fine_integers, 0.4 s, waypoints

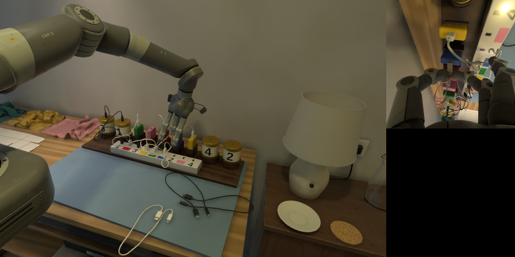R 795 -35 152, 15 24 -96, -99 -1 -16, 5, tips 0 -16 159, 30 94 176, 0 12 161, -30 95 176. Base. Camera -74 -423 627, 84 30 -45, 35 -93 4
79487,-3511,15196,-20502,19875,908,491,0,-1631,15868,3034,9433,17626,0,1190,16128,-3034,9511,17606,0,0,0

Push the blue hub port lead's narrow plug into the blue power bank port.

79434,-3553,15185,-20424,19754,722,0,0,-35,14863,3034,9473,17634,0,-1310,14428,-3034,9474,17622,14,0,-4
